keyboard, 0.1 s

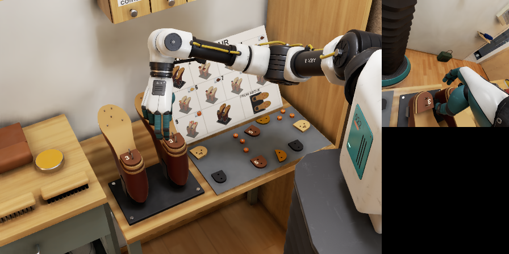R -105 887 963, -1 100 1, -16 1 -99, 57, tips 15 11 125, 24 83 126, 6 83 125, -10 40 66, -21 39 59. Base. Camera 1912, -3 68 73, 100 4 0

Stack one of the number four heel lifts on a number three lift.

> d20 f14 w15 q5
